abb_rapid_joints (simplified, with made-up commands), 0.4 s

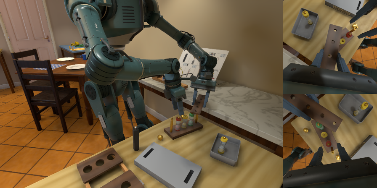R joints 51 32 -89 107 -138 72 36, 387 -66 131, 21 13 -97, 69 -72 5, 46. L joints 52 28 -78 83 -107 59 -40, 457 40 129, 1 -42 -91, -100 -1 0, 40. Torso joints 464. Base. Camera 550 -672 483, -46 79 -41, 86 51 -1
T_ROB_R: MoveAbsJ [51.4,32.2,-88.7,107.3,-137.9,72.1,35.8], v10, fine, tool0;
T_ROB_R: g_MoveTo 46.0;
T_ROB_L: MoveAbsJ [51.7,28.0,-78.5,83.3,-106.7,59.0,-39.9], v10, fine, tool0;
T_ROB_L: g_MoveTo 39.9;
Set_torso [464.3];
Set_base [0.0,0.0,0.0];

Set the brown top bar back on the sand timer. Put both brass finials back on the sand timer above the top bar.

T_ROB_R: MoveAbsJ [53.0,39.6,-94.0,108.4,-127.9,74.2,15.6], v300, fine, tool0;
T_ROB_L: MoveAbsJ [53.4,16.6,-81.6,73.1,-96.3,67.1,-71.3], v200, fine, tool0;
T_ROB_L: g_MoveTo 30.0;
